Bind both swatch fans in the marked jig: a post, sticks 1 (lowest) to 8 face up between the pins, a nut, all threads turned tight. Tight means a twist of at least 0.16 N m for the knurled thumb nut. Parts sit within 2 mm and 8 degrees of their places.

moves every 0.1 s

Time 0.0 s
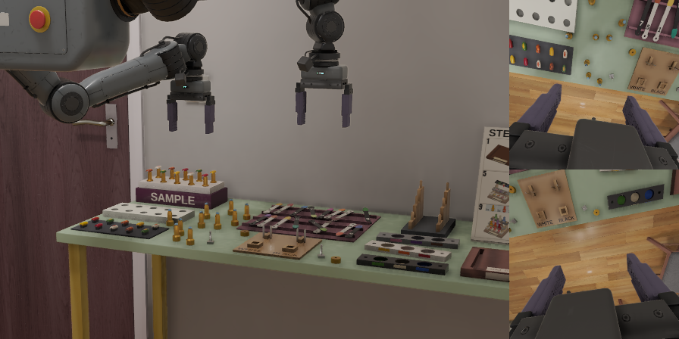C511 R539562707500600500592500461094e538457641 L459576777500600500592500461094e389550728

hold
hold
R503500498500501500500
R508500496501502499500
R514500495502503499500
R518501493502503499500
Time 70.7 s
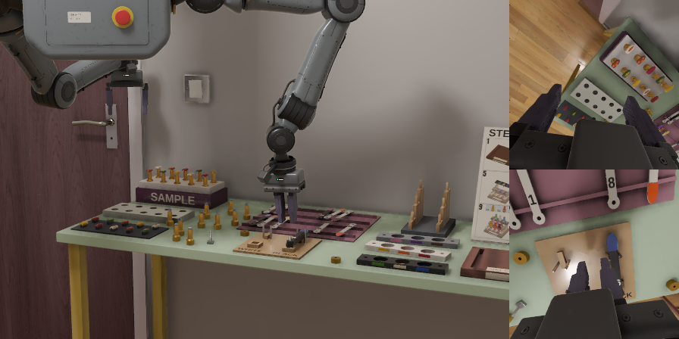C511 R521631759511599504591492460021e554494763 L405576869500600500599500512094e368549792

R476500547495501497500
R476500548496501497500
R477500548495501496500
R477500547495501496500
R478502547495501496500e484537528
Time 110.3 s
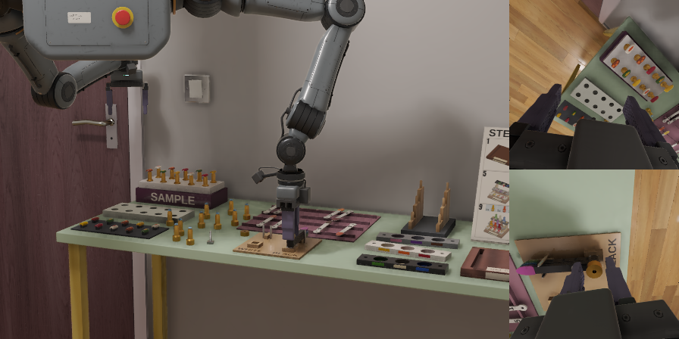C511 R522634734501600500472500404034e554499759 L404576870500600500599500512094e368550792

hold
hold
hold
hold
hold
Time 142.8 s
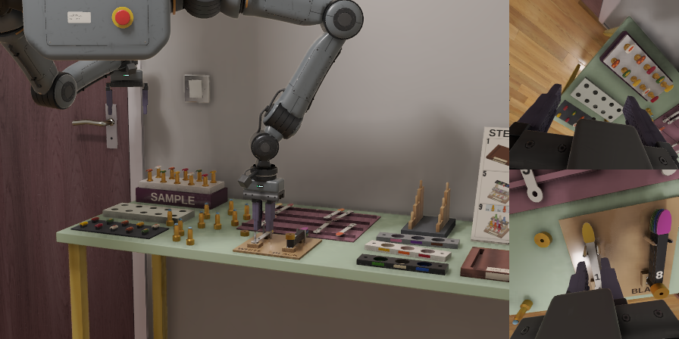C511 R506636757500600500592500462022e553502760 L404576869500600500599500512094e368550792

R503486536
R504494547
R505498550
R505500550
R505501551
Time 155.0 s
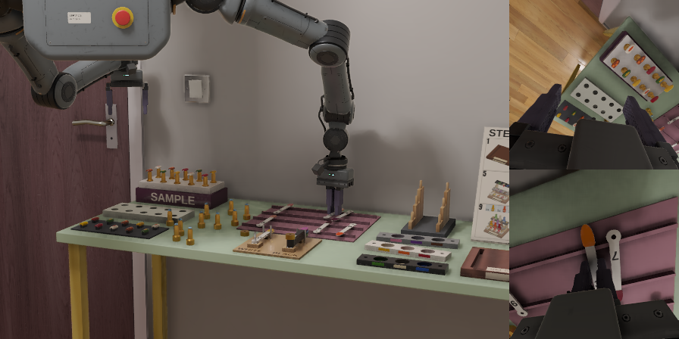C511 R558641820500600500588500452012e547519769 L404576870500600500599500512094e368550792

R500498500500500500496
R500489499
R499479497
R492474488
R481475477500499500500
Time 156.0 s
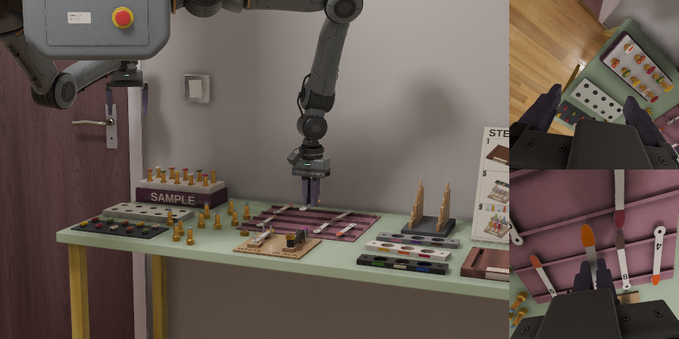C511 R537630795500600500590500456012e553492768 L405576870500600500599500512094e368550792

R468500459499498500500
R468500459499498500500
R468501460500498500500
R467501460500498501500
R467500460500498500500
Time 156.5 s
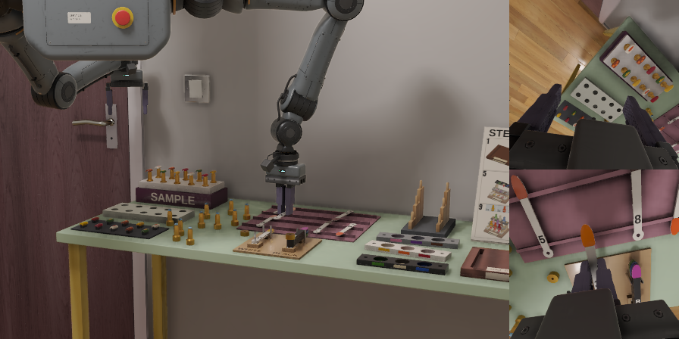C511 R521630774500600500591500459012e554491767 L404576869500600500599500512094e368550792

R468500460500498500500
R470501461
R477506471500499500500
R485510483
R494507492
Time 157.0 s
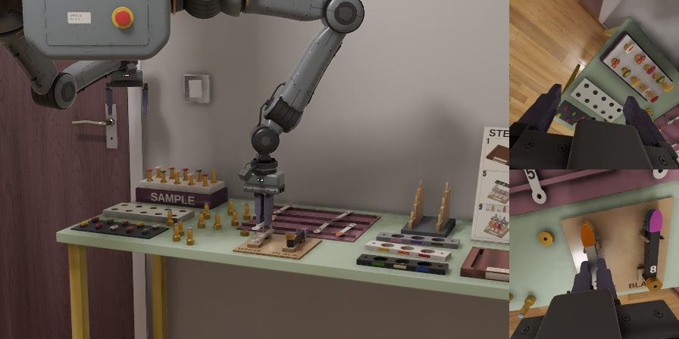C511 R506632756500600500592500461012e554500761 L404576869500600500599500512094e368550792

hold
hold
R500501501
hold
hold
R500501500
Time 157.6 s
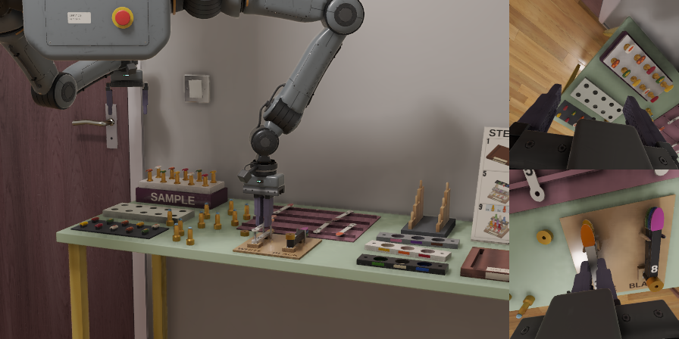C511 R506633756500600500592500461012e553501760 L404576869500600500599500512094e368550792

R500503500
R500505500
R500506501
R500507500
R500509500
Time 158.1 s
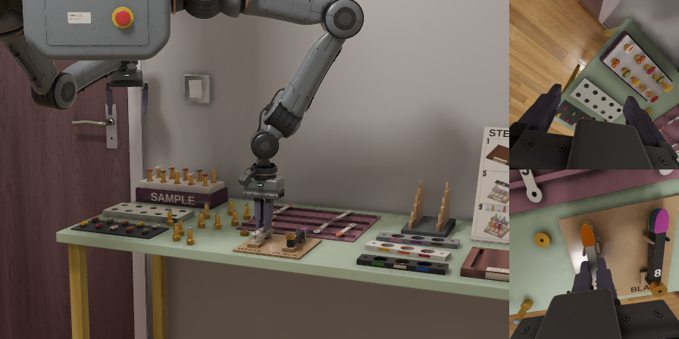C511 R506636756500600500592500461012e553503759 L404576870500600500599500512094e368550792

R500510500
R500509500
R500505500
R500502500
hold
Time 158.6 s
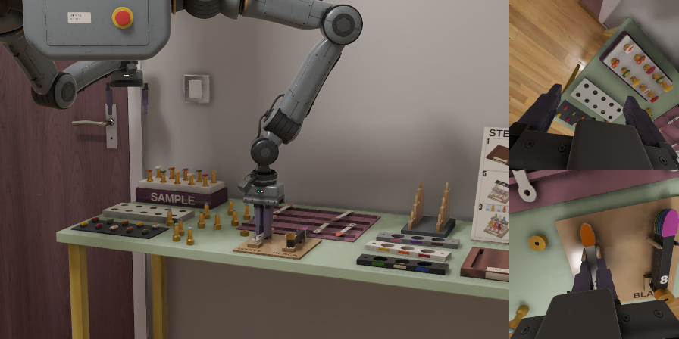C511 R506639756500600500592500461012e552506757 L405576870500600500599500512094e368550792

hold
R500501500500500500515
hold
hold
hold
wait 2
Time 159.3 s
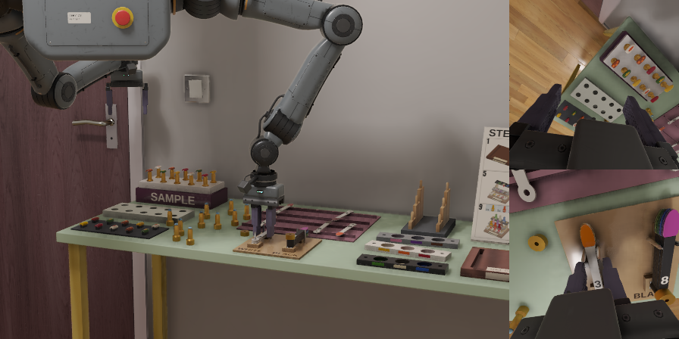C511 R506640756500600500592500461027e552507757 L404576869500600500599500512094e368550792

R500492500
R500480500
R507477502500488500500
R517483506501468500500
R525491509501455500500
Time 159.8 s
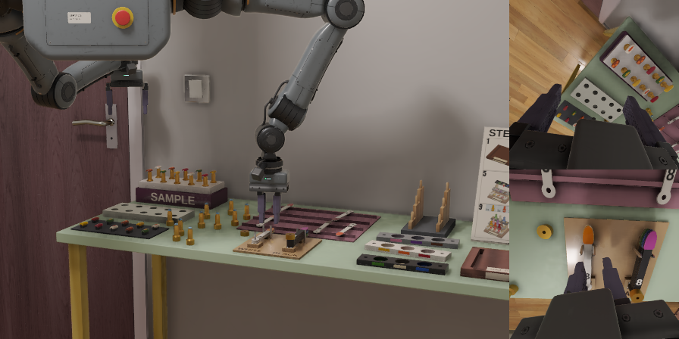C511 R510631758500600500599500483027e554497762 L404576870500600500599500512094e368550792

R529497511500451500500
R530500512500450500500
R530500512500450500500
R531500511500451499500
R531500511500451499500
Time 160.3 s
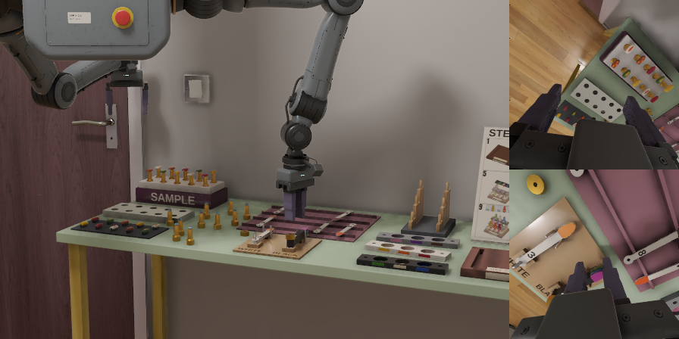C511 R527630764500600500571500571027e554489767 L405576870500600500599500512094e368550792

R530500511500450500500
R530500511500450500500
R531500511500450500500
R531500511500450500500
R530500511500450500500
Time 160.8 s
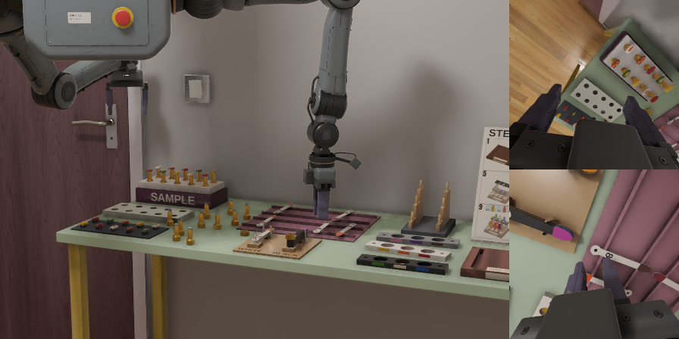C511 R544630770500600500482500598027e553485770 L405576870500600500599500512094e368550792

R530500511500450499500
R530501511501451499500
R530504511501451500500
R524509509500462500500
R514516505500482500500
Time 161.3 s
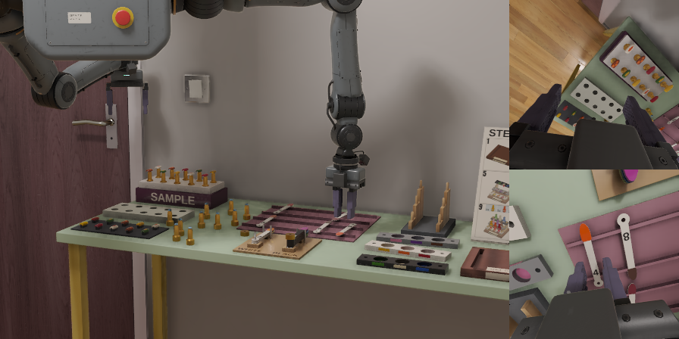C511 R560633776500600500411500546027e553487769 L405576870500600500599500512094e368550792

R506515502
R502508500
hold
hold
hold
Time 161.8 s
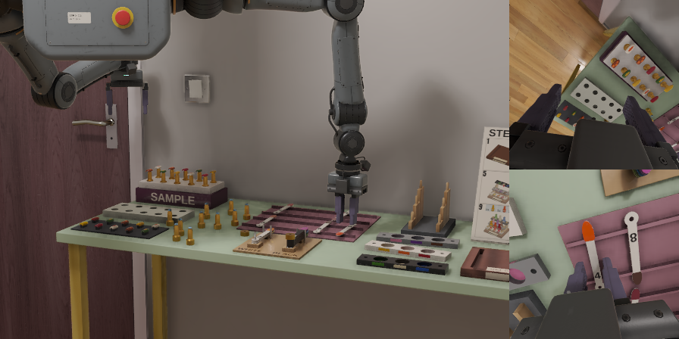C511 R561637776500600500411500545027e554492767 L405576870500600500599500512094e368550792

R500505500
R500510500
R499511499
R500509500
R500506500
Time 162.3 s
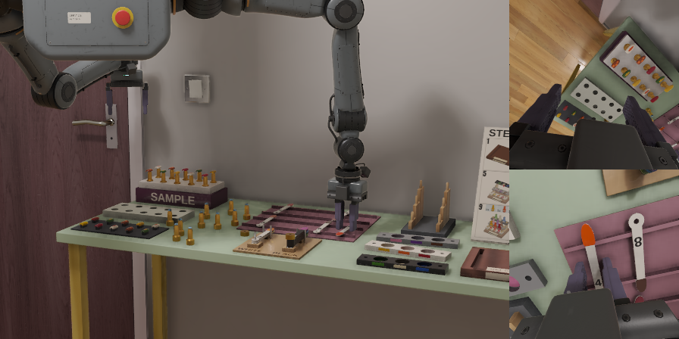C511 R561641776500600500411500545027e554497764 L404576869500600500599500512094e368550792

hold
hold
hold
R500500500500500500482
hold
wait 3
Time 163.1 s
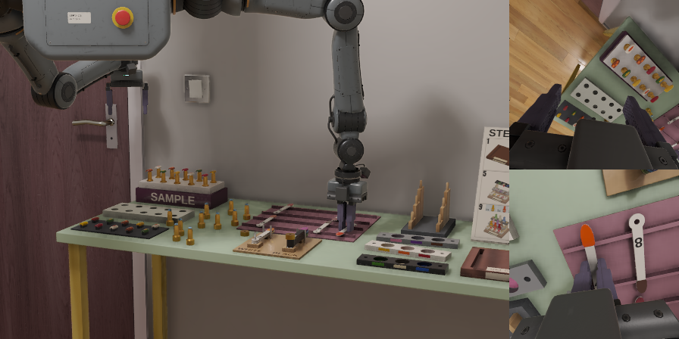C511 R561642776500600500411500545012e554497763 L404576870500600500599500512094e368550792

hold
R500493500500500500496
R500482500
R494475498500510500500
R483475494500529500500
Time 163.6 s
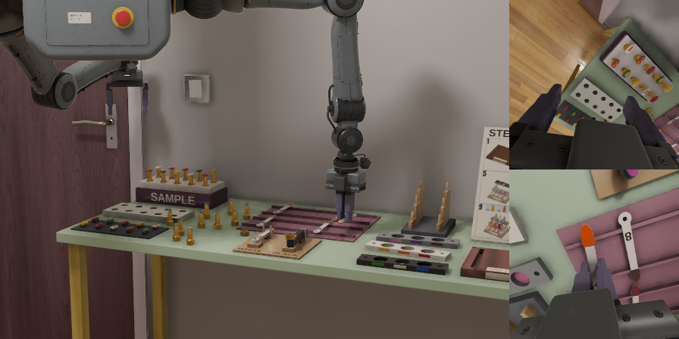C511 R559633776500600500417500556012e554490768 L405576870500600500599500512094e368550792

R474482490500545500500
R469492488500552501500
R467498488500554501500
R466500488500555500500
R466501488500556500500
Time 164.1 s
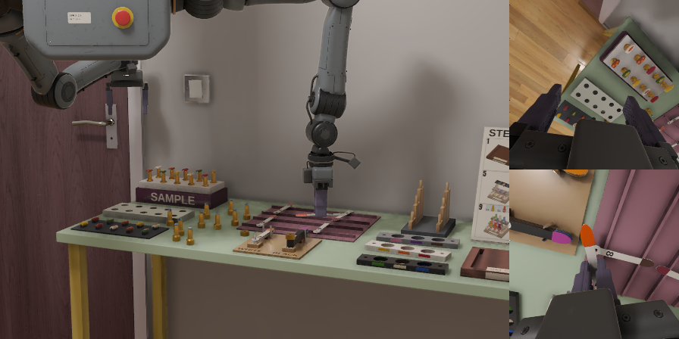C511 R543630770500600501493499600012e553485770 L405576870500600500599500512094e368550792

R466501488500556501500
R466500487500555501500
R466500488500555500500
R467500488500555500500
R467500488500555501500
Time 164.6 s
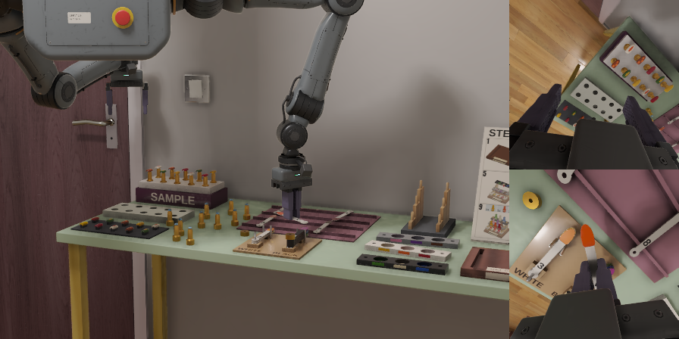C511 R523630762501600500589499545012e554490767 L404576870500600500599500512094e368550792

R467500487500555501500
R466500487499555500500
R470503489499547500500
R477509493500533500500
R486509495500518500500
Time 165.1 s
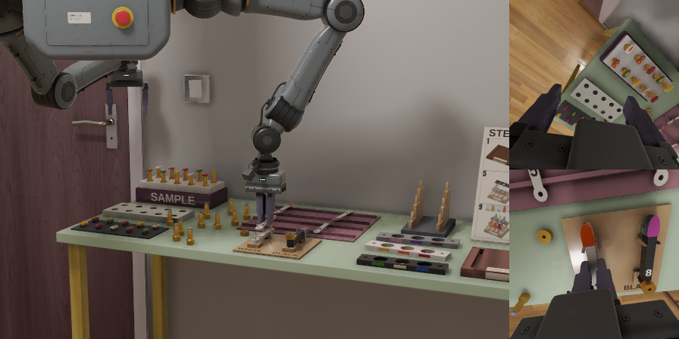C511 R507632756501600499593499464012e554499762 L404576869500600500599500512094e368550792

R494505498500507500500
hold
hold
hold
R501501500
R501503500
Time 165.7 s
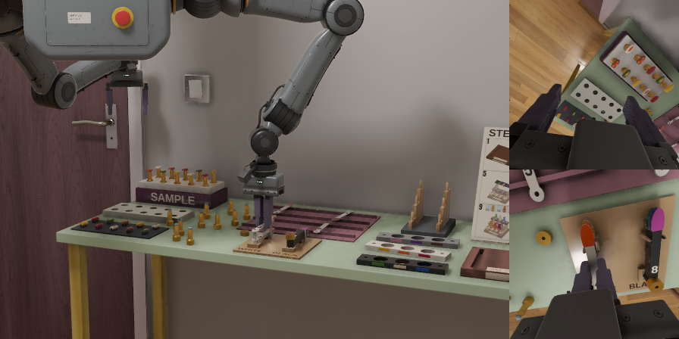C511 R506633756501600499592499461012e553501761 L405576870500600500599500512094e368550792

R500504500
R500505500
R500507500
R500508500
R500508500
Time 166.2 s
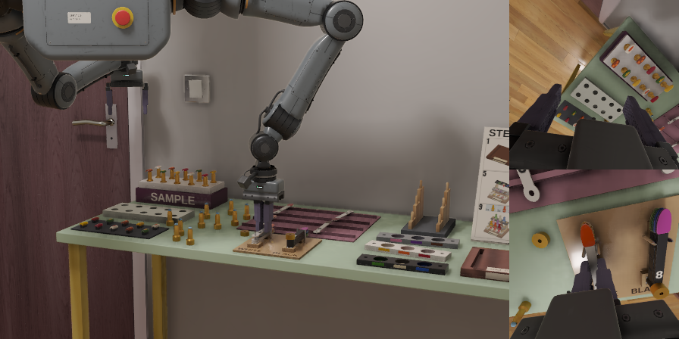C511 R506637756501600499592499461012e553504759 L404576869500600500599500512094e368550792

R500508500
R499505500
hold
hold
R500501500501500500515
hold
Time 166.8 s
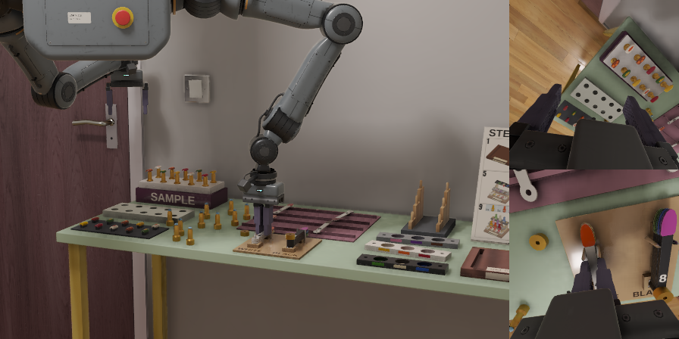C511 R506639756501600500592499461012e553506758 L405576870500600500599500512094e368550792

hold
hold
hold
hold
R500493500
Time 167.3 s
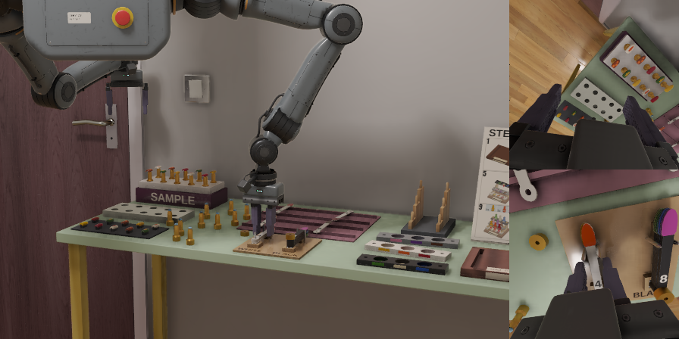C511 R506639756501600500592499461027e552506758 L404576869500600500599500512094e368550792

R500482500
R501478509
R502484525
R502491538
R503497546
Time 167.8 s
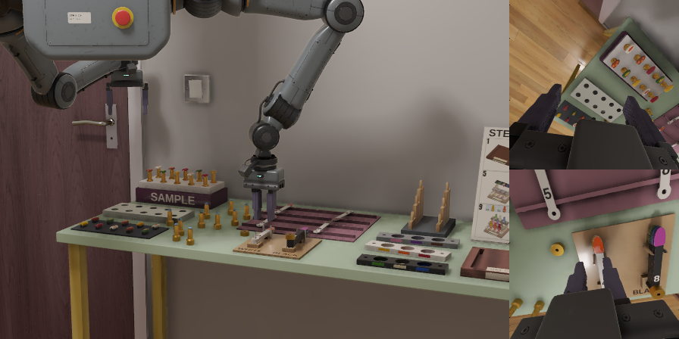C511 R507631766501600500592499461027e553498763 L405576870500600500599500512094e368550792

R504499549
R503500550
R503502550
R502504549500500501500
R502508538
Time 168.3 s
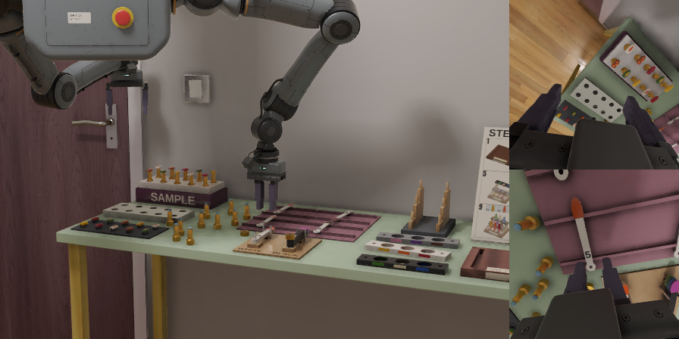C511 R509631794500600500592500461027e552505765 L404576870500600500599500512094e368550792

R501515521
R500516508
hold
hold
hold
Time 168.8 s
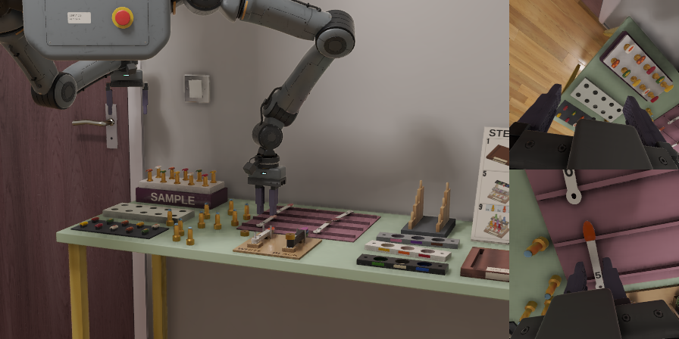C511 R509636800500600500592500461027e550513765 L404576869500600500599500512094e368550792

hold
R501506500
R502511501
R501511500
R500509500e497510494
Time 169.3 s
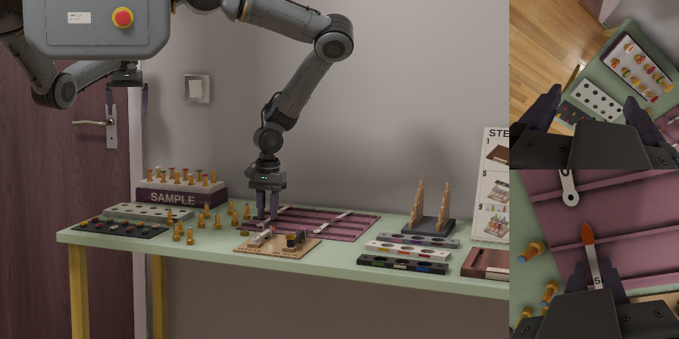C511 R510640800500600500592500461027e549515765 L404576869500600500599500512094e368550792

R500506500e498507495
hold
hold
hold
R500500500500499500482
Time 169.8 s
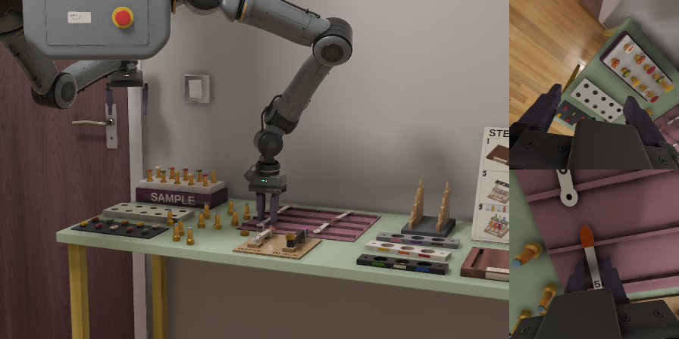C511 R510641800500600500592500461027e549517764 L405576870500600500599500512094e368550792

hold
hold
hold
hold
hold
R500498500
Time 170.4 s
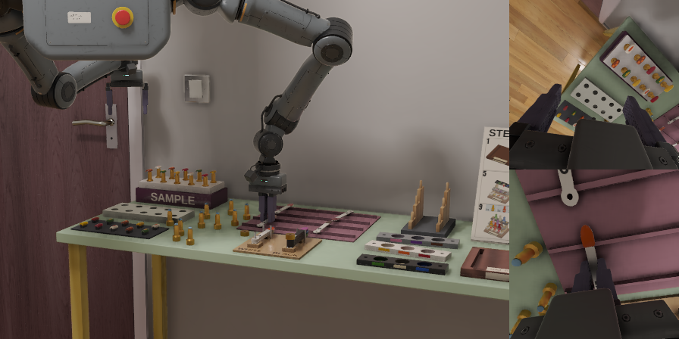C511 R510641800500600500592500462012e549517764 L404576870500600500599500512094e368550792

R500490500500500500496
R500481498
R499475486
R498474472499501500500
R497484460
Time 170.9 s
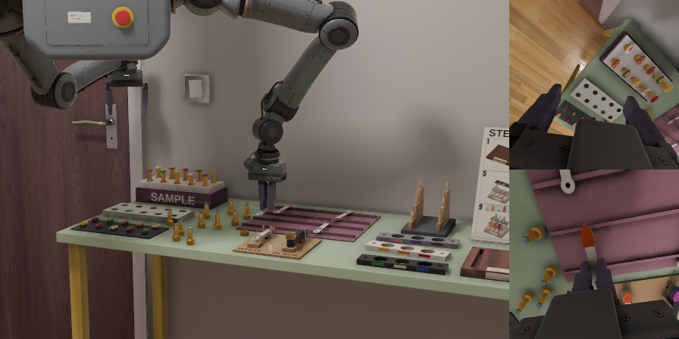C511 R509631793500600500592500461012e552505765 L405576870500600500599500512094e368550792

R497496454
R496500451
R496500451
R497500451
R497501454
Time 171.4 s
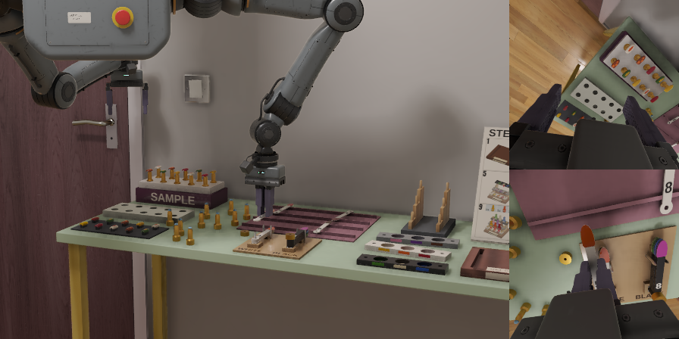C511 R507630767500600500592500461012e554497764 L404576870500600500599500512094e368550792

R498506466501501500500
R498510480
R499508491500500500500
hold
hold
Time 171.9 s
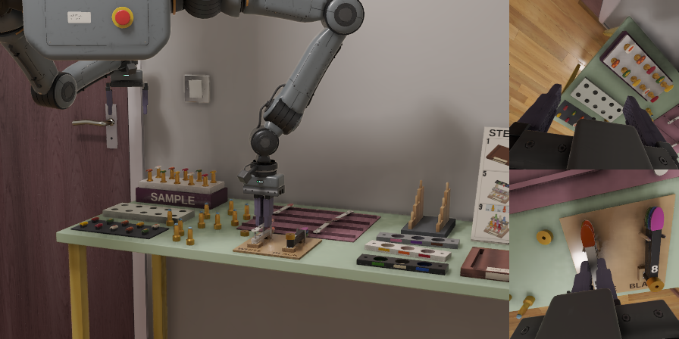C511 R506633756500600500592500461012e553501760 L404576869500600500599500512094e368550792

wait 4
R500500501
hold
hold
hold
R500501500
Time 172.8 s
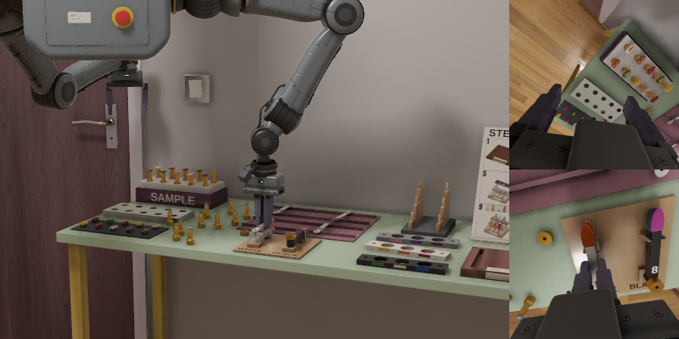C511 R506633757500600500592500461012e553501760 L404576870500600500599500512094e368550792

R500503501
R500504501
R500506500
R499509499
R499512500
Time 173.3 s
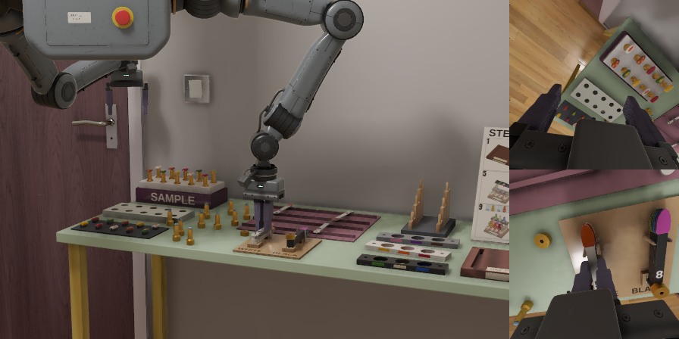C511 R506637757500600500592500461012e553504759 L404576869500600500599500512094e368550792

R500508500
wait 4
R500500499
hold
R500500499
hold
hold
hold
R500500500500500500515
hold
